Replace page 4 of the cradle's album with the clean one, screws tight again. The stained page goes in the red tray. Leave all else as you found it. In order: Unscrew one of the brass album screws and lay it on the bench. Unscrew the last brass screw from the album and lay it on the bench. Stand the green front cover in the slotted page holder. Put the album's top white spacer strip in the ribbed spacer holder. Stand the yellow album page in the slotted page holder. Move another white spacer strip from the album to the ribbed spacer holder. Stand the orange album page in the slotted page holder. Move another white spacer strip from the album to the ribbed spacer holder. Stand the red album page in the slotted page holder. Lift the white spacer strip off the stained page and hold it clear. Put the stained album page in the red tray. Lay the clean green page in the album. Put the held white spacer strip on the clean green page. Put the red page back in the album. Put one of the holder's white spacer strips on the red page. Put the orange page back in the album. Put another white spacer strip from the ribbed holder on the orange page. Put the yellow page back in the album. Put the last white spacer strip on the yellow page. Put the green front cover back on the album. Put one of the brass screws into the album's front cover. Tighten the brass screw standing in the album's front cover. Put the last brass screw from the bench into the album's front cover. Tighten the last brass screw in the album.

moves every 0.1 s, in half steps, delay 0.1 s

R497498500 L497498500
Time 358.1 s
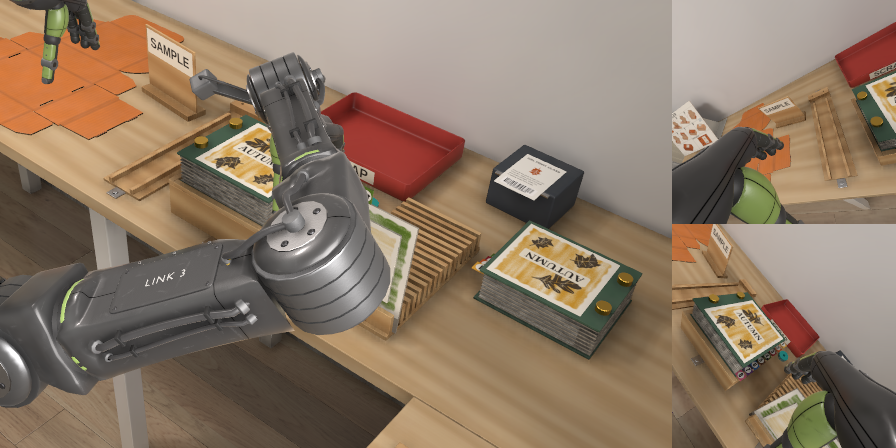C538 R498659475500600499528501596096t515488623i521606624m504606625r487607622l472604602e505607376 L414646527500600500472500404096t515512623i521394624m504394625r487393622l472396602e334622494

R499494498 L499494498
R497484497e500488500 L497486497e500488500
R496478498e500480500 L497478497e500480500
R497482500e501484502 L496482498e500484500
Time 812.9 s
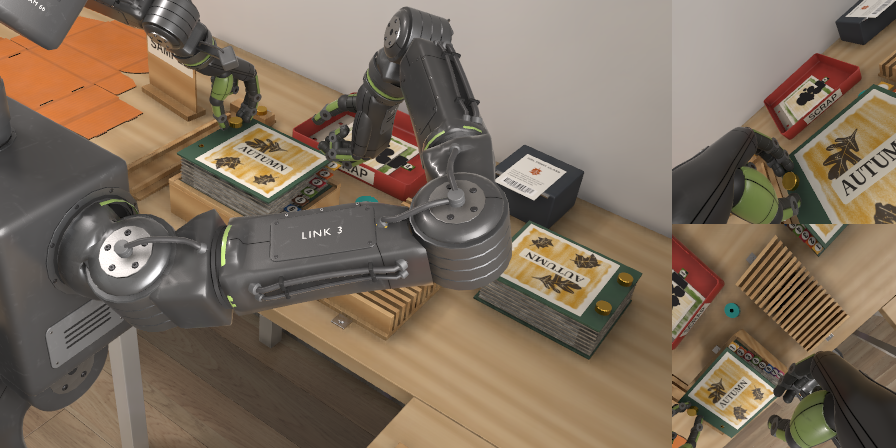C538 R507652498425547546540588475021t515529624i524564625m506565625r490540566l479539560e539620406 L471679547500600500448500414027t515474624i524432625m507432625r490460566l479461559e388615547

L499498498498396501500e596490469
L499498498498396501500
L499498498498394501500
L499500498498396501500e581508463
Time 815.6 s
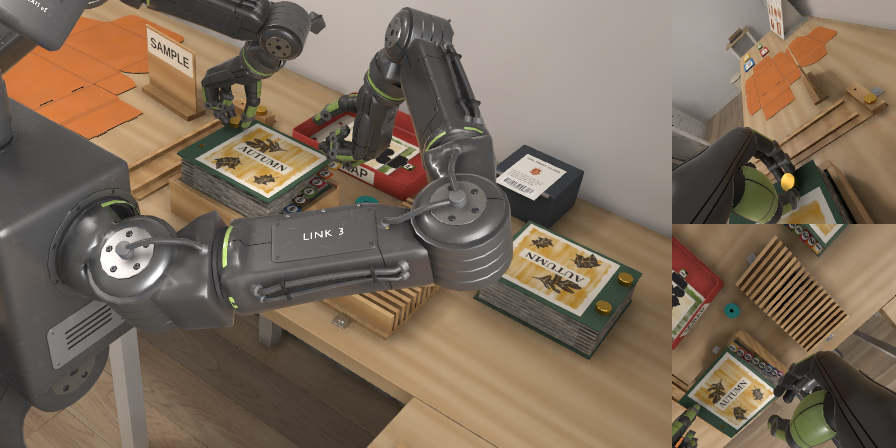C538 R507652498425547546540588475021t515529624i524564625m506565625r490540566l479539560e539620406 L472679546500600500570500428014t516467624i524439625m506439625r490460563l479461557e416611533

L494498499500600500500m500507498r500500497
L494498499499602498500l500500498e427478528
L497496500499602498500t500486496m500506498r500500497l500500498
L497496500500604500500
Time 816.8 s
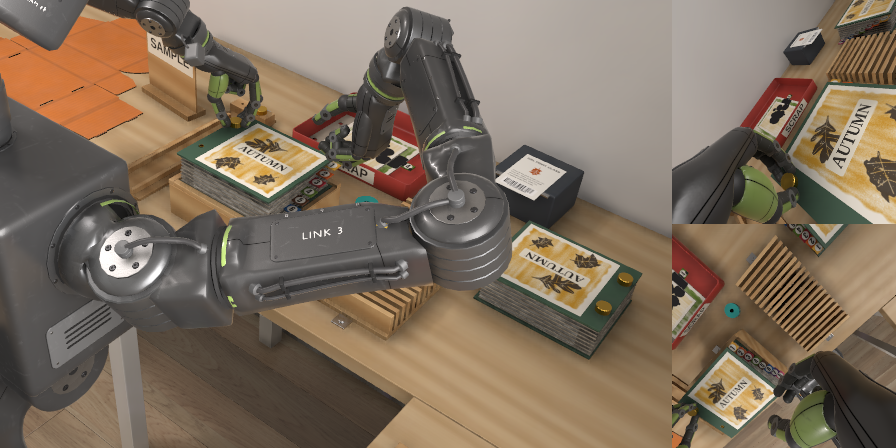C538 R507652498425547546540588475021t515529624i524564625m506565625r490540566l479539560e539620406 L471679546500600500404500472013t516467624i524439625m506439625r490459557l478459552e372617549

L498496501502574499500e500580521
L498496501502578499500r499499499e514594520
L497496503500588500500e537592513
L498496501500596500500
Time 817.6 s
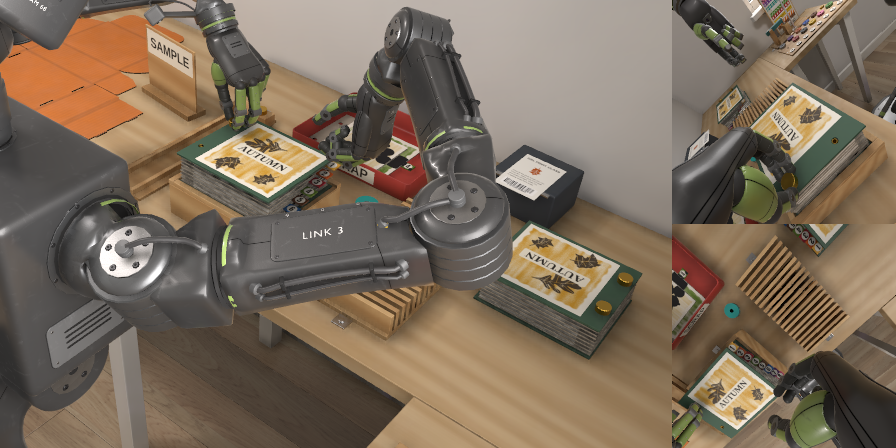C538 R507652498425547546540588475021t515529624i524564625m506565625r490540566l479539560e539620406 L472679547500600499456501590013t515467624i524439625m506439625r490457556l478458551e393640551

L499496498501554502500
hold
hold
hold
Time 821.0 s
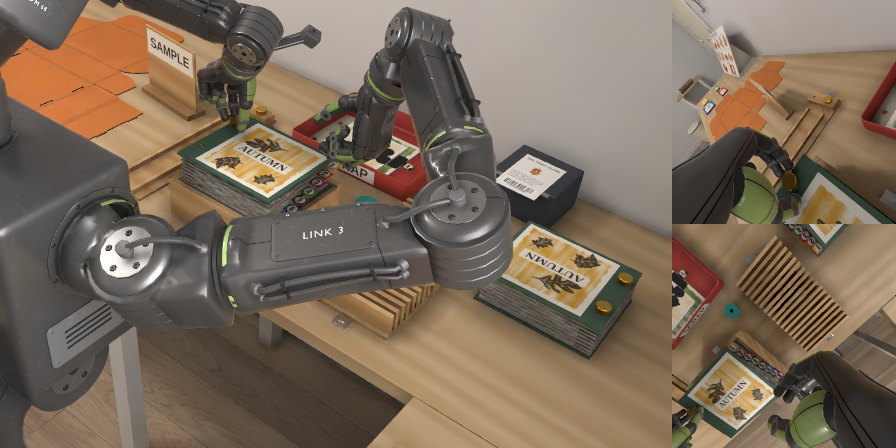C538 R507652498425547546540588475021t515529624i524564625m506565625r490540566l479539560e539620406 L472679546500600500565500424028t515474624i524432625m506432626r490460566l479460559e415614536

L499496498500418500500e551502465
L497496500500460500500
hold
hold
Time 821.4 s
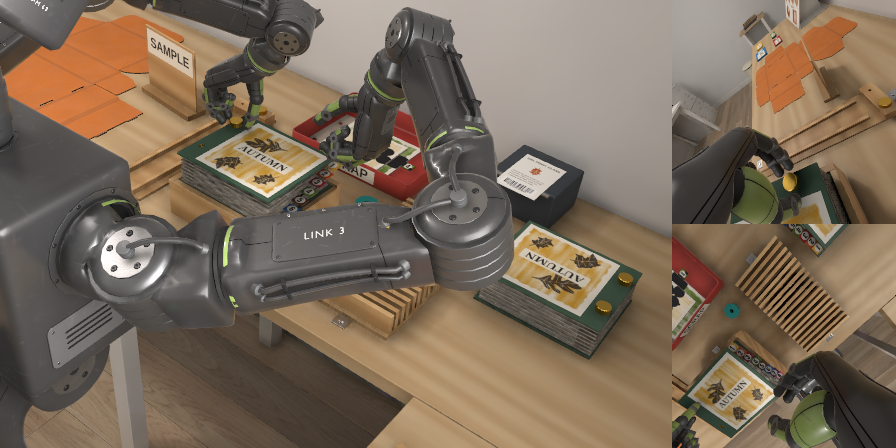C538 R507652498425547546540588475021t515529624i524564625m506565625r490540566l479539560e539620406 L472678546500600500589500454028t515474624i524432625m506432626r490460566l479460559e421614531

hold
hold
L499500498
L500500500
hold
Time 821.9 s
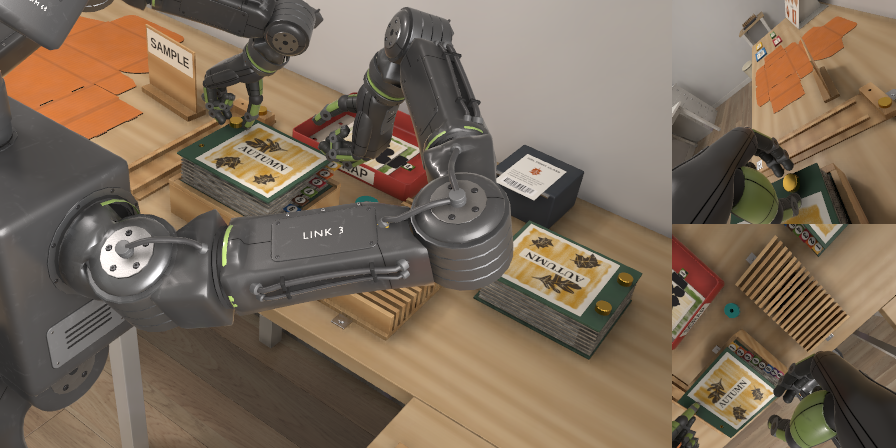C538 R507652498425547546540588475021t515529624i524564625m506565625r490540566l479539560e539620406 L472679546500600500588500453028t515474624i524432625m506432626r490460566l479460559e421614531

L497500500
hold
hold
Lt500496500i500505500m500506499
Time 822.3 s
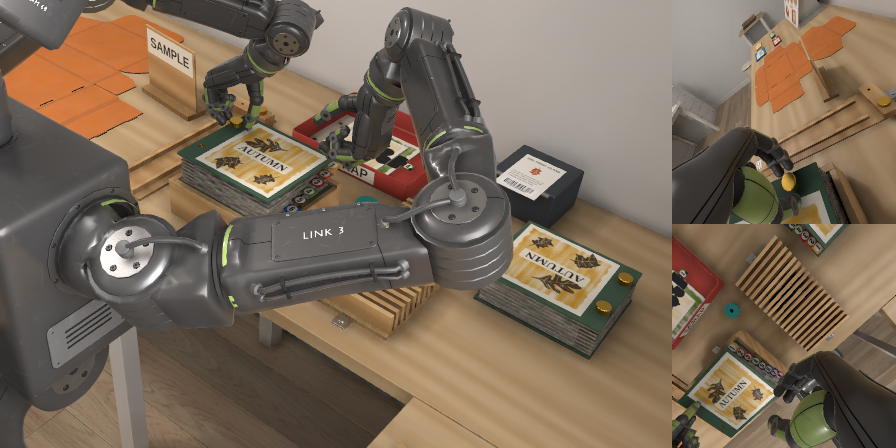C538 R507652498425547546540588475021t515529624i524564625m506565625r490540566l479539560e539620406 L472679546500600500588500453028t515474624i524432625m506432626r490460566l479460559e421614531

L497498500500502500500
L497498500500504500500i500505500m500505500
Lt500497500i500504500m500504500
L497498500500502500500t500497500
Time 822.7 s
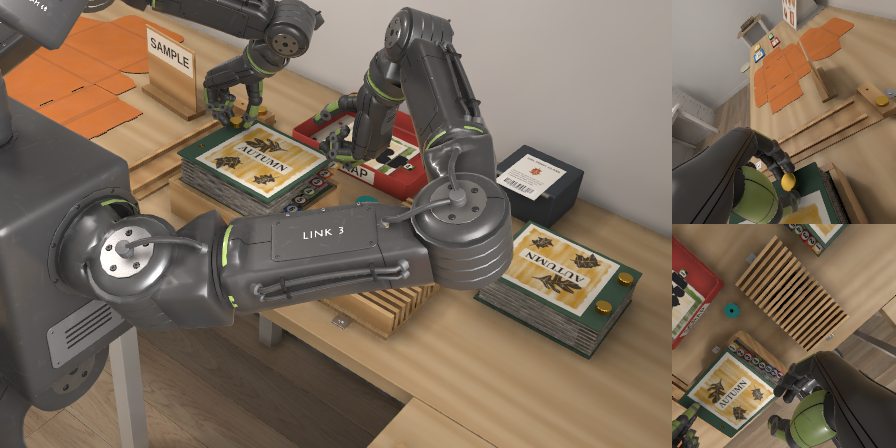C538 R507652498425547546540588475021t515529624i524564625m506565625r490540566l479539560e539620406 L472679546500600500587500451018t515470624i524437626m506438625r490460566l479460559e421614532

L499498498500506500500i500500499
L499498498500520500500i500502499
L497498500500538500500t500493498i499505498m500504498r500500498l500500499
L496498498500564497500t500489496i499508498m500506497r500500497l500500497e465472511
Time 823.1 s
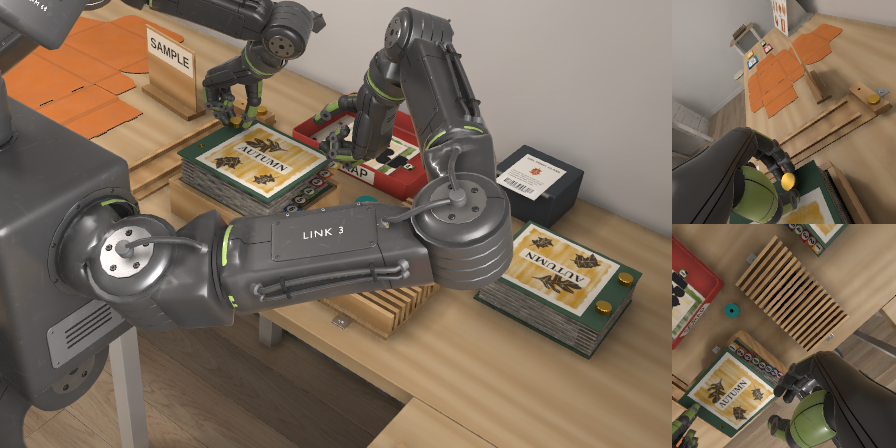C538 R507652498425547546540588475021t515529624i524564625m506565625r490540566l479539560e539620406 L472679546499600500575501434015t516468624i524438625m506440625r490460565l479460559e419613532

L496498498500588497500t500491497i499506498m500504498l501500497
L497496500500600500500i499507499m500504499r500500497
L497496500500604500500t500490497i499507498m500505498r500500497l501499498e429478528
L497498500500604500500t501489497i499508498m500506498l500500498
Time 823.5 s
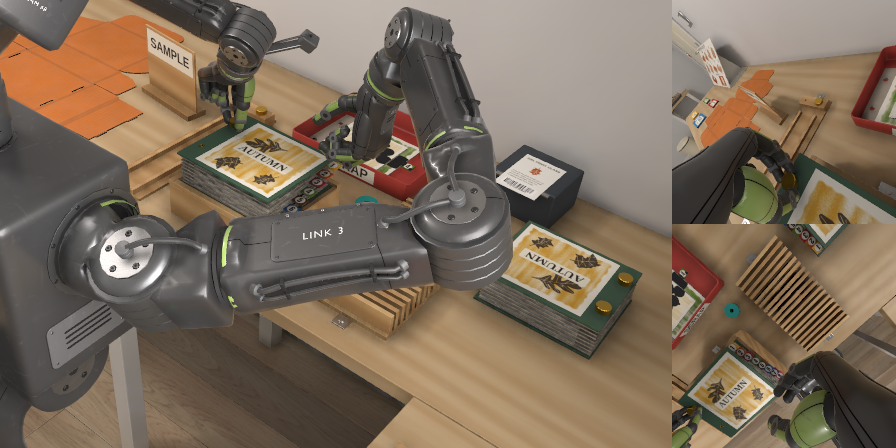C538 R507652498425547546540588475021t515529624i524564625m506565625r490540566l479539560e539620406 L472679546500600500512500401014t515468624i524438625m506440625r490460561l479460556e406607537

L496498498500602500500t501487496i499508497r500500497l500500498
L496498498500604500500l500500498e408510533
L497498500499604498500t501492498i498506499m500504499r500499497l500499498
L496496498499602498500l500499498e411526528
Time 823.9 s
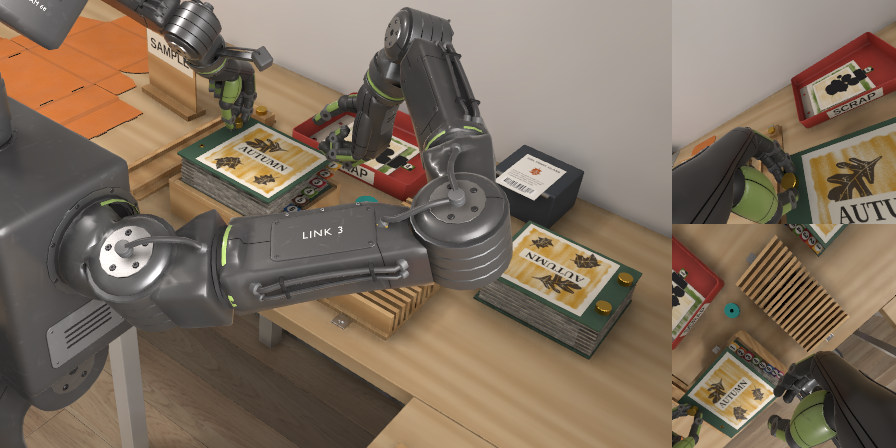C538 R507652498425547546540588475021t515529624i524564625m506565625r490540566l479539560e539620406 L472679547499600500447500415014t515468624i524438625m506440625r490460559l478460553e387608544

R497496500 L496496498500598497500t501490497i498508498m500505498r500499498l500499498
L497498500502588499500t501488497i499509497m500506497r500499498
L499498498500578500500t501488496m500507496l500499499
L499498498499574498500i499509497r500499499
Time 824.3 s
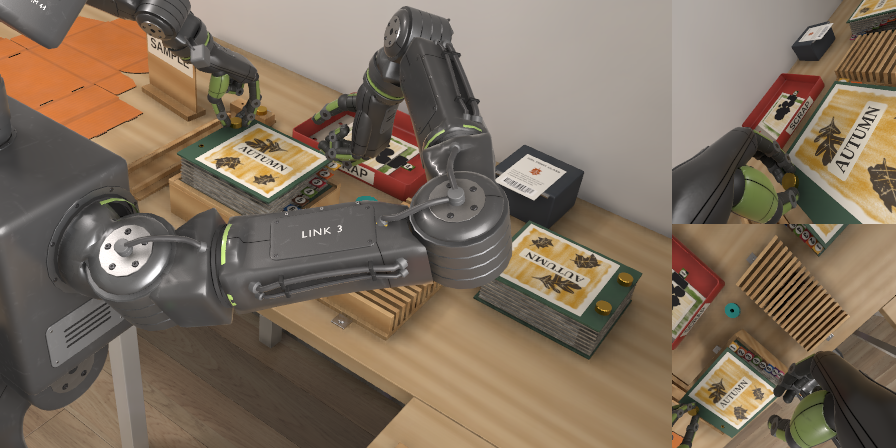C538 R507652498425547546540588475021t515529624i524564625m506565625r490540566l479539560e539620406 L471679547500600501406500465013t515467624i524438626m506441625r490459556l478459551e374615548

L499498498499574498500t501488496m500506497r500498499
L499496498500574500500e498578520
L499496498500578500500t501489497m500505498e517598520
L498498501500588500500t502487496m500506497e537596513
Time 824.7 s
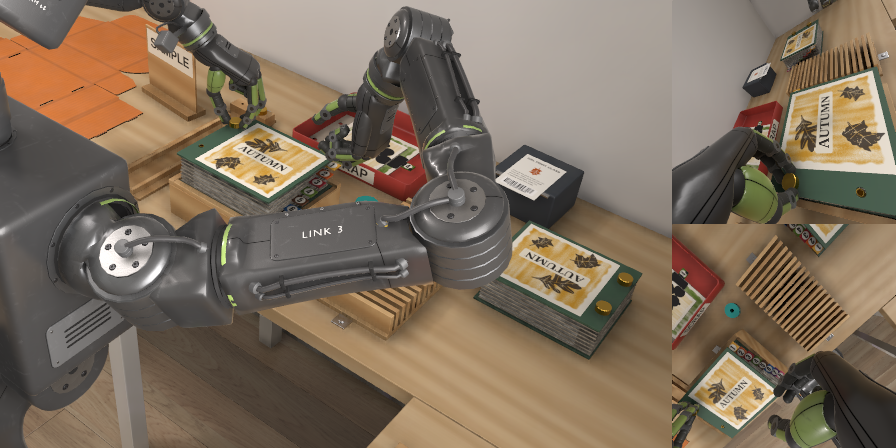C538 R507652498425547546540588475021t515529624i524564625m506565625r490540566l479539560e539620406 L472679547500600500402500519013t515467624i524439626m506441625r490457556l478458551e373630552

L498496501502598499500t501492498i498507498m500504498
L497496500502602499500
L497496500502604499500t501491497i498508497m500505498
L499498498502604499500t501492498i499507498e607498481
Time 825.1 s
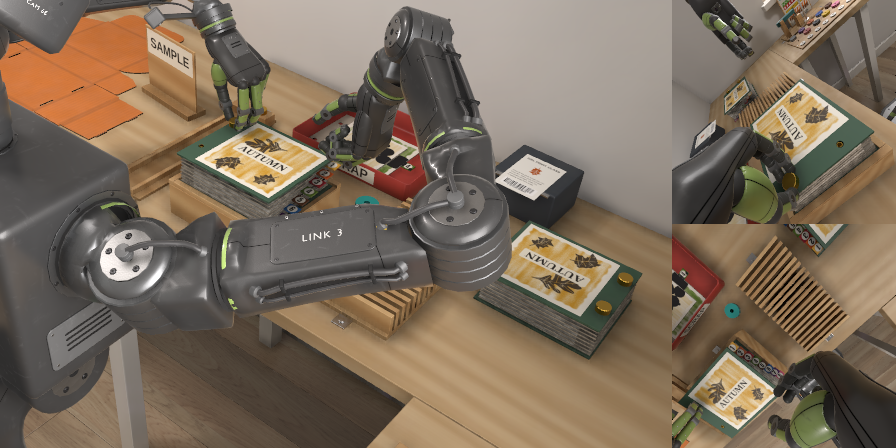C538 R507652498425547546540588475021t515529624i524564625m506565625r490540566l479539560e539621406 L472679547500600500440500580014t516467624i524438626m506440625r490457556l478458551e388641552

L499496498502592499500m500504498
L497496500500554500500i499507498
Lt501489497i498508497m500504498
Lt500491497i499506498m500503499
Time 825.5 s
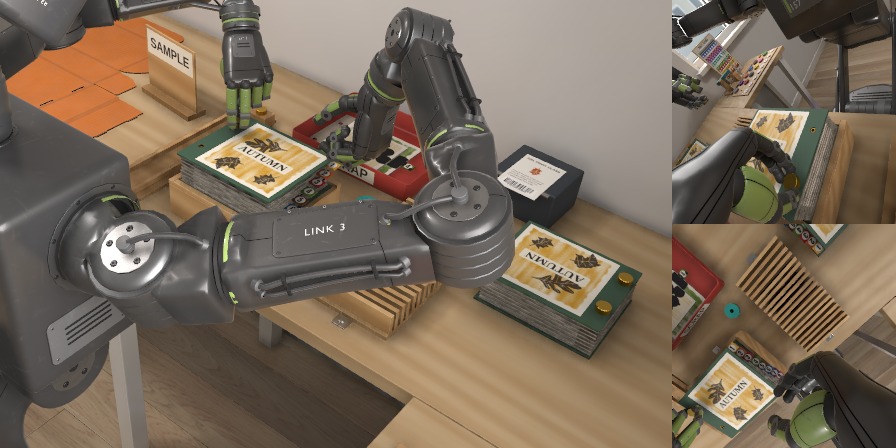C538 R507652498425547546539588475021t515529624i524564625m506565625r490540566l479539560e539619406 L472679547500600499479501598013t516468624i524439625m506441624r490457556l478458551e401639548

Li499507498
Lt501494498i499505498m500502499
L496498501503496500500t501499500i500501500m500501500
L494498499503490500500t500502500i500498500m500499500
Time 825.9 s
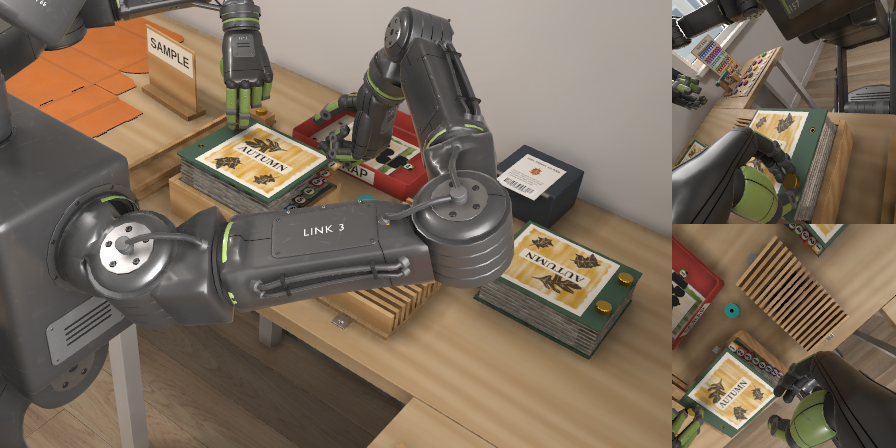C538 R507652498425547546540588475021t515529624i524564625m506565625r490540566l479539560e539619406 L472679547500600500477500597015t516468624i524438626m506440625r490457556l478458551e401639548

L494498499500476500500t500504500i500497500m500496500
L496500501500456500500t500505500i499494500m500493500r500501501l500500501
L496500501500428500500t500505500m500492500r500502504l501502503
L494498499500408500500t500503501i500497500l501503504e405494517
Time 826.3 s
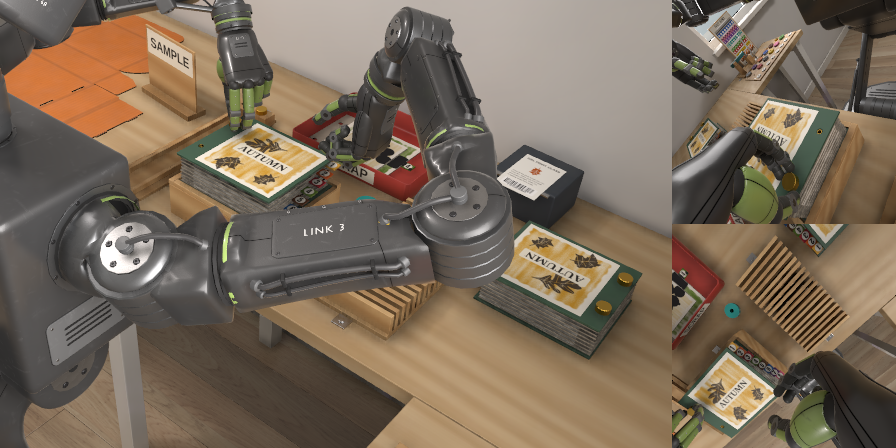C538 R507652498425547546540588475021t515529624i524564625m506565625r490540566l479539560e539619406 L472679547499600500441500581027t515474624i523432626m506433625r490459558l478459553e391641551

L494496499499398498500m500498501r500501507l500501504
L496496498499398498500r500501505l500501502
L499496496499406498500m500501500r500501504l500500502e440460500
L499498496499414498500
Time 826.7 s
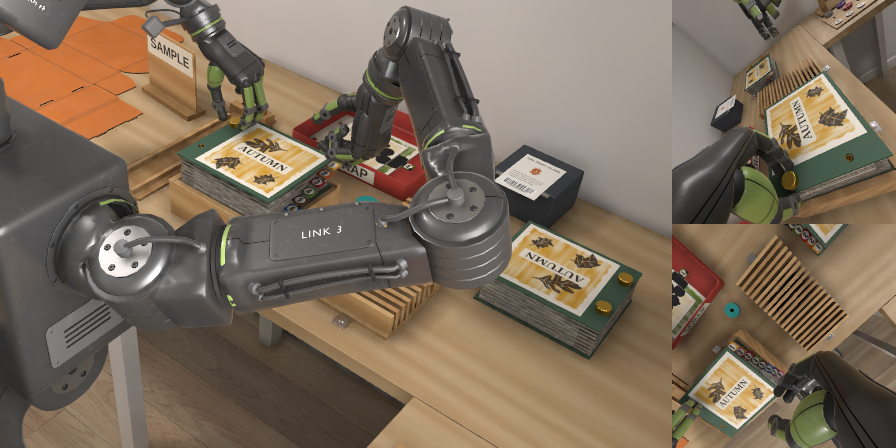C538 R507652498425547546540588475021t515529624i524564625m506565625r490540566l479539560e539620406 L471679547499600500404499530028t515475625i524432626m506432626r490460564l478461556e374635553

L497498497499418498500r500500502l500500502
L497502497500418500500e495460494
L500498497500418500500l500500502e514450491
L500496497500416500500l501500502
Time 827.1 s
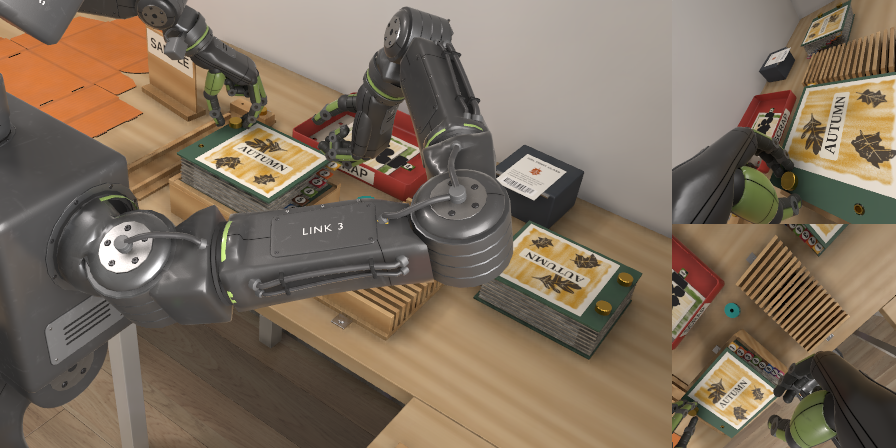C538 R507652498425547546540588475021t515529624i524564625m506565625r490540566l479539560e539619406 L471679547500600500407500463028t514475625i524432626m506433625r490460566l478461558e372625551

L499498498499410498500
L500498497499404498500
L502498499498398501500e584472485
L502498499498394501500t501499499
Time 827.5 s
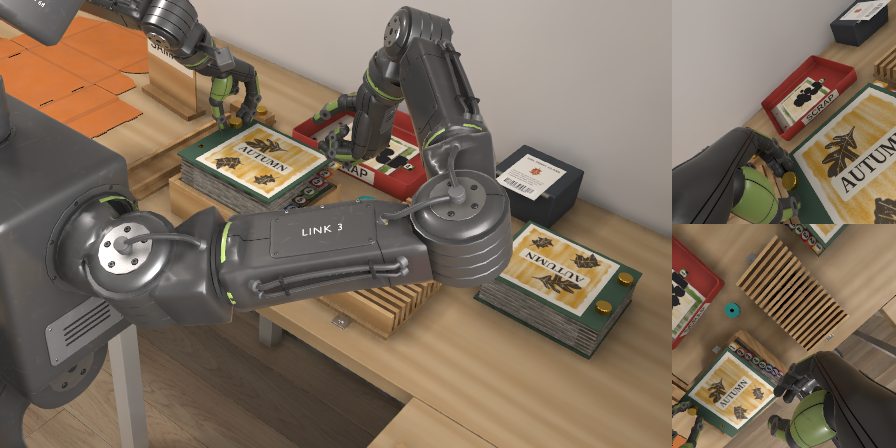C538 R507652498425547546540588475021t515529624i524564625m506565625r490540566l479539560e539619406 L471679546500600500446500416028t515475625i524432626m506433625r490460566l479461560e384620549

L500498497500396500500
L499498498501394502500e598494470
L497500497498396501500e594482460
L497500497498394501500e588482455
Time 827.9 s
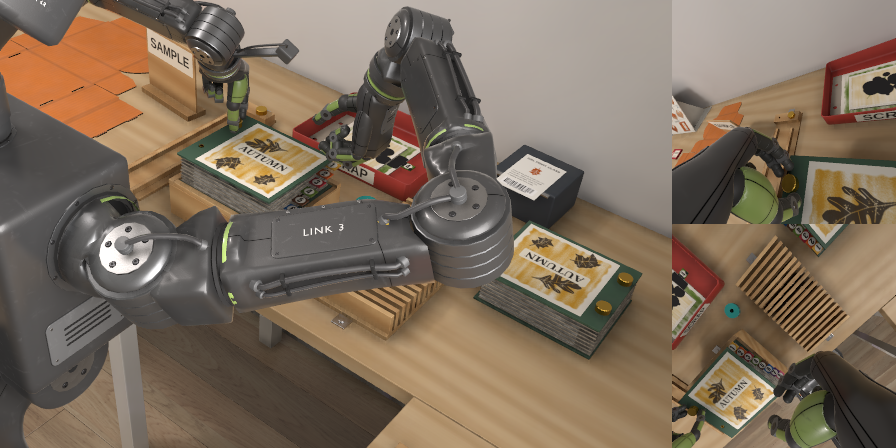C538 R507652498425547546540588475021t515529624i524564625m506565625r490540566l479539560e539619406 L472679546501600500519500402027t515474624i524432626m506433625r490460566l479461560e404616543

L499498498498394501500e580484452
L499498498498396501500e574488451
L499498498500400500500e565492453
L499496498500432500500
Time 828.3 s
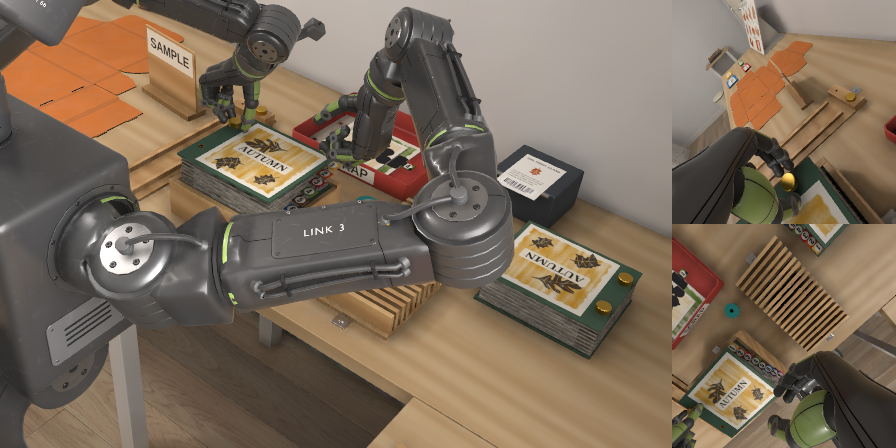C538 R507652498425547546540588475021t515529624i524564625m506565625r490540566l479539560e539619406 L472679546500600501586500449027t515474624i524432626m506433625r490460566l479461560e419614533

L497496500500472500500e518500485
hold
L497498500
Lt500498501i500504500m500503500
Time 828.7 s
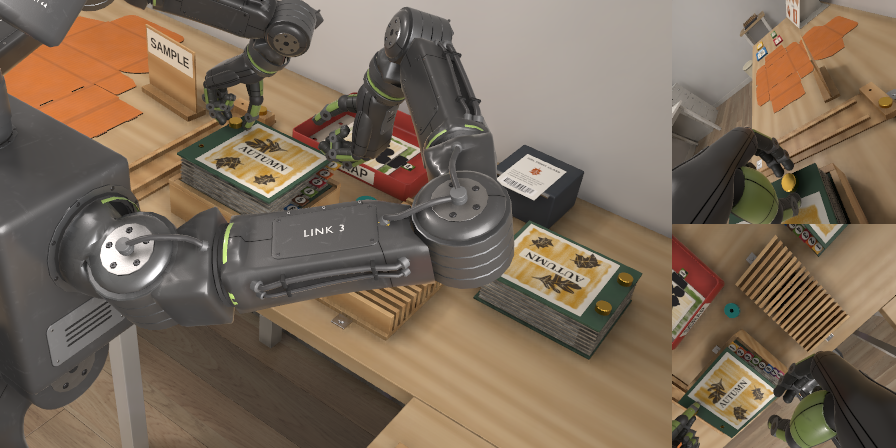C538 R507652498425547546540588475021t515529624i524564625m506565625r490540566l479539560e539619406 L472679546500600500589501454027t515474624i524432626m506433625r490460566l479461560e421613531

Lt500497501i500505500m500504500
L497500500500502500500t500496500i500506500m500504500
L497498500500504500500t500495500i500505500m500505500
L496498498499504498500t500498499i500501499m500501500
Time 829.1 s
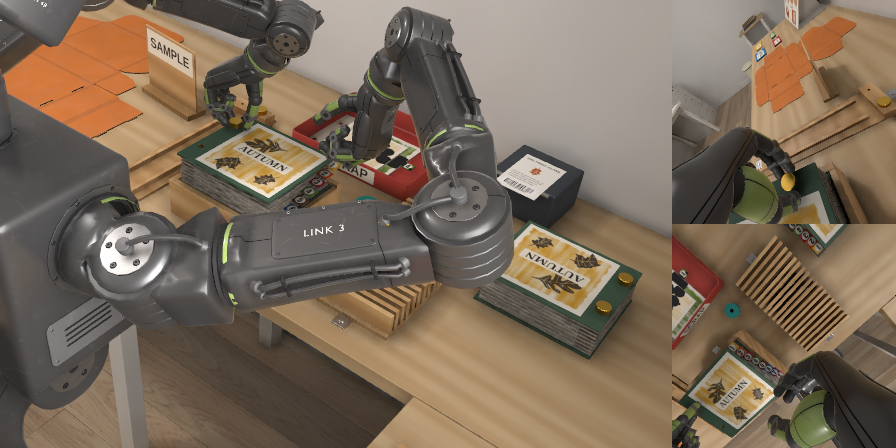C538 R507652498425547546540588475021t515529624i524564625m506565625r490540566l479539560e539619406 L472679546499600500588501452018t515470624i524437626m506437625r490460566l479461560e421613531

L496498498499504498500t500494498i499503499m500501499r500500499l500500499
L497498500500504500500t500490497i499505498m500503498r500500497l500500497
L497498500500516500500t501488497i499506498m500504498
L497498500500532500500i499507498m500504499r500500497
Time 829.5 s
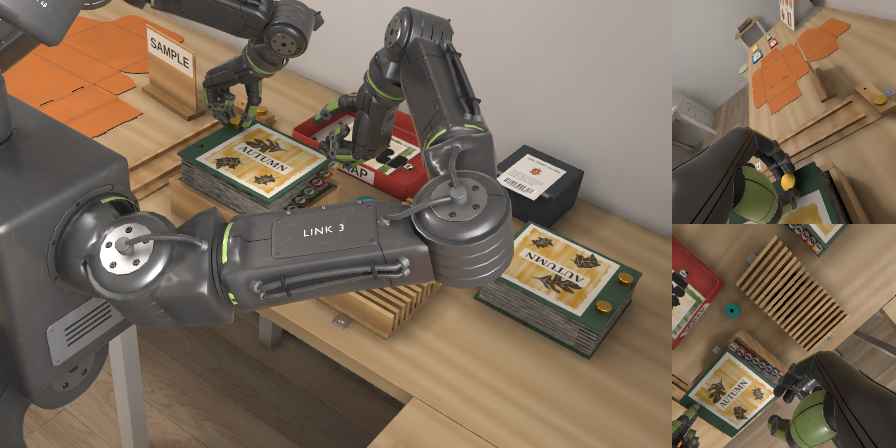C538 R507652498425547546540588475021t515529624i524564625m506565625r490540566l479539560e539620406 L472679546500600500583500444014t516467624i524438625m506439624r491460563l479461557e420613532

L494498499502560499500m500505499r500500497l501499498
L494498499502586499500t500492498i499506499m500503499l501499498e452468517
L494498499500600500500t500491498m500503499r500500497l501499498
L497498500500602500500t500489497i499507498m500504499r499500497l500500498
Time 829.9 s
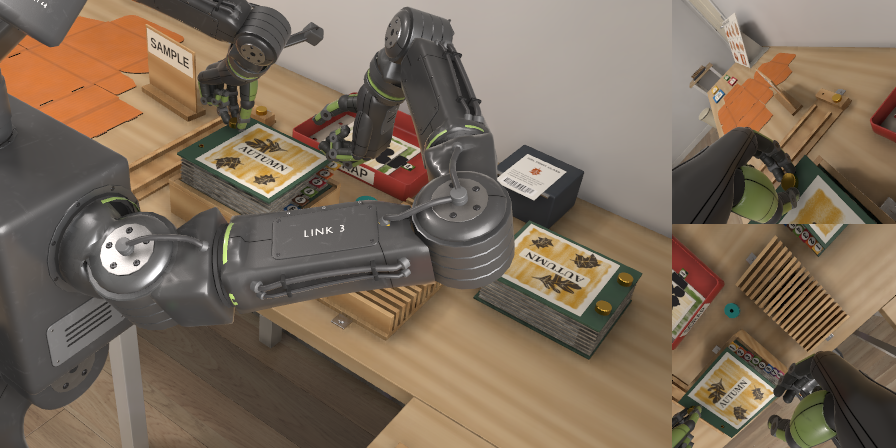C538 R507652498425547546540588475021t515529624i524564625m506565625r490540566l479539560e539619406 L472679546500600500534500406014t516468624i524438626m506439624r491460560l479460555e410607536

L497498500500602500500t500487496m500504498l500500498e422486531
L496498501500602500500m500505498r500499498l500500498
L496498501500604500500t501485495i498509497m500506497r500499498l500499498e408504533
L496498501499604498500
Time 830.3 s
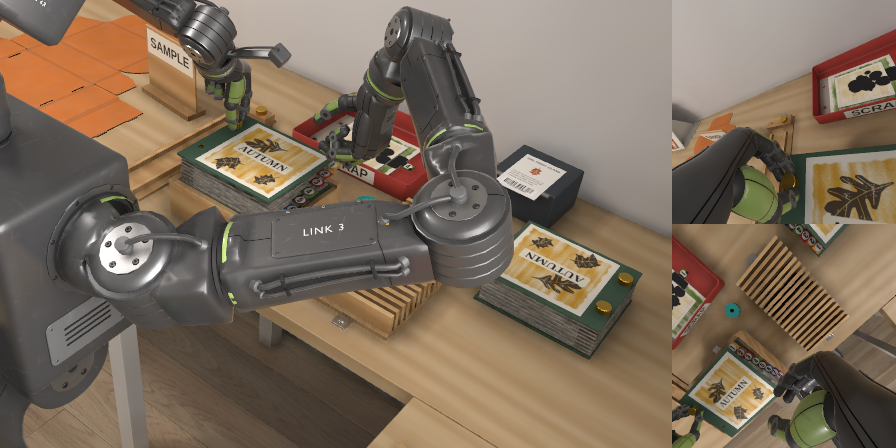C538 R507652498425547546540588475021t515529624i524564625m506565625r490540566l479539560e539619406 L472679546499600500459500409013t516467624i524439625m506439624r490459557l479459552e393606542

L496498501500602497500e411524528
L497498500500598497500r500498499l500499499
L497496500500590500500
L497496500499582498500
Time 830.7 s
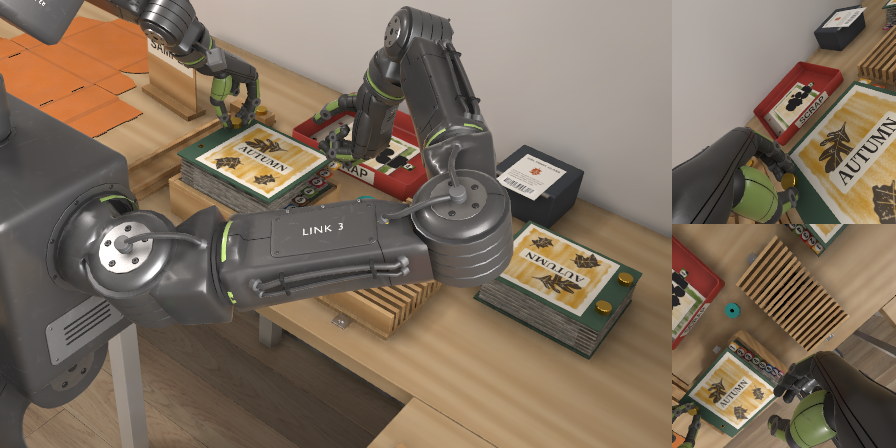C538 R507652498425547546540588475021t515529624i524564625m506565625r490540566l479539560e539619406 L471679546499600501410500457013t515466624i524438625m507439625r490458556l478458551e376612547

L497496500499576498500
L497496500499572498500
L498496501500570500500e495572519
L498496501500572500500t501487496m499508497r499499500e507594520
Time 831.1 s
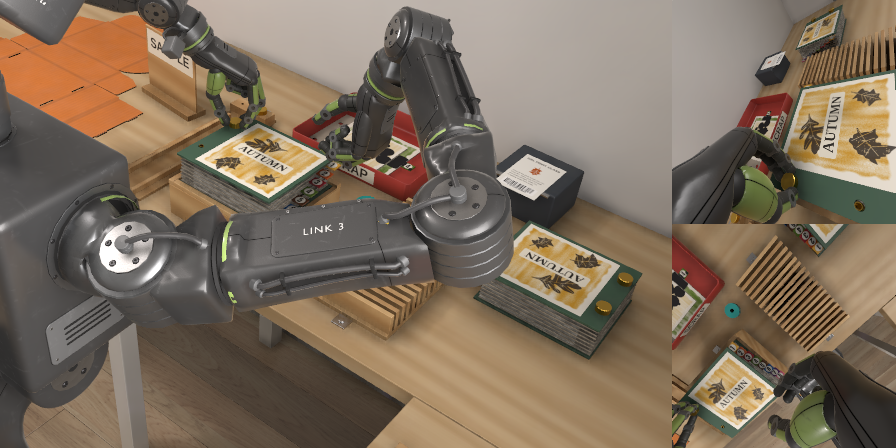C538 R507652498425547546540588475021t515529624i524564625m506565625r490540566l479539560e539619406 L471679547500600500400500502013t515467624i524438625m507438625r490457556l478458551e372623551

L498496501500582500500t501489497i499508498m499507498e528598515
L498496501500594500500t501491498i499507498m500506498
L498496501500602500500
L500496500502602499500t501489496i498508497m500506497
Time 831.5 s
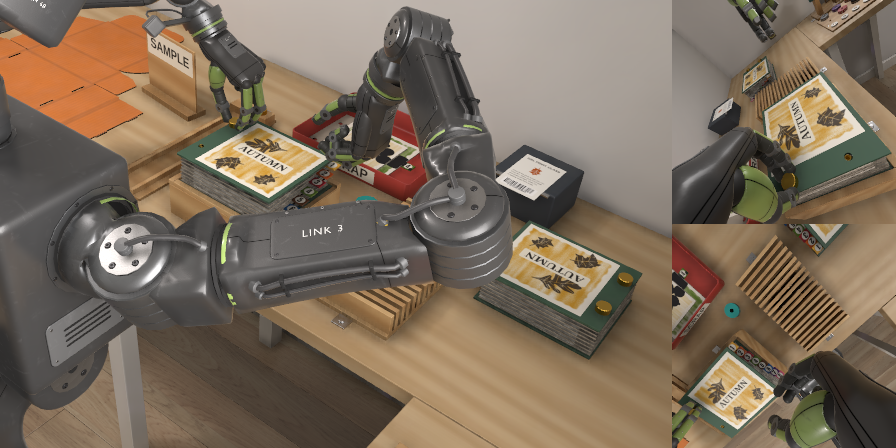C538 R507652498425547546540588475021t515529624i524564625m506565625r490540566l479539560e539620406 L472679547499600500423500563014t516467624i524438626m506439625r490457556l478458551e382638553

L499496498502604499500t501488496
L499496498502600499500t500490497i499507498e602492475
L499496498500566500500t500488496i499508497
Lt500486496i499509498m500507497
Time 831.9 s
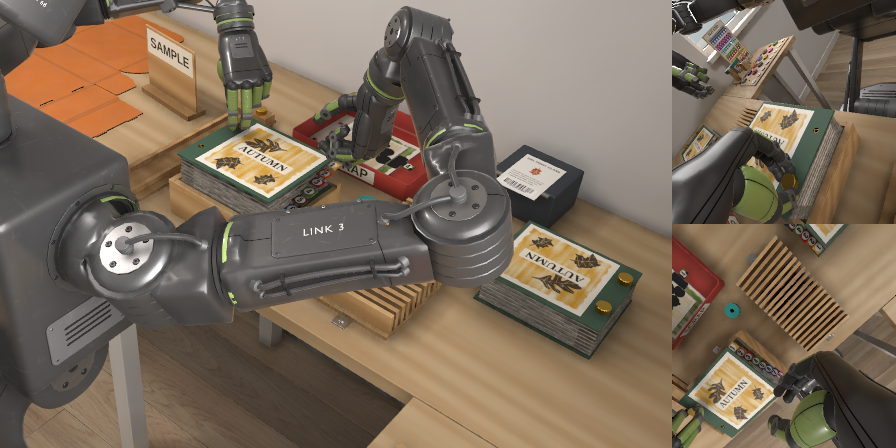C538 R507652498425547546540588475021t515529624i524564625m506565625r490540566l479539560e539619406 L472679547500600499479501598013t516468624i524439625m506440624r490457556l478458551e400638549

Lt500488496i498507498m500505498
Lt500490497i499505498m500504498
Li499505498
hold
L496496501
